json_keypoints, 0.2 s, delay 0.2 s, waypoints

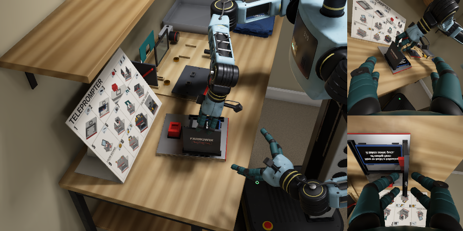R 436 117 157, 26 -3 -96, 18 98 2, 23, tips 18 -19 131, 19 20 131, -19 20 131, -19 -20 131. L 313 293 214, 48 -85 -20, -68 -51 53, 112, tips 19 66 131, 19 -66 131, -19 -66 131, -19 66 131. Base. Camera 521 958 1024, 1 -72 -69, -100 3 -5
{"right": {"points": [404.1, 120.5, 273.0, 431.9, 96.0, 156.8, 439.7, 138.3, 157.7], "thumb": [18.5, -19.2, 130.6], "index": [18.6, 20.0, 131.0], "middle": [-18.6, 19.6, 130.8], "ring": [-18.6, -19.7, 131.0]}, "left": {"points": [255.0, 395.1, 238.1, 268.4, 259.3, 249.2, 357.6, 326.3, 179.2], "thumb": [18.6, 66.0, 131.1], "index": [18.6, -66.1, 131.0], "middle": [-18.6, -66.1, 131.0], "ring": [-18.6, 66.1, 131.0]}, "base": [0.0, 0.0, 0.000]}

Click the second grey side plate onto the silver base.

{"right": {"points": [447.0, 28.1, 302.3, 474.2, 2.7, 186.1, 482.3, 46.1, 186.9], "thumb": [18.5, -19.9, 130.5], "index": [18.6, 20.1, 130.9], "middle": [-18.6, 20.8, 130.5], "ring": [-18.6, -19.8, 130.9]}, "left": {"points": [255.2, 395.3, 238.0, 268.6, 259.5, 248.9, 357.9, 326.6, 179.0], "thumb": [18.6, 66.1, 131.0]}, "base": [0.4, -0.1, 0.001]}
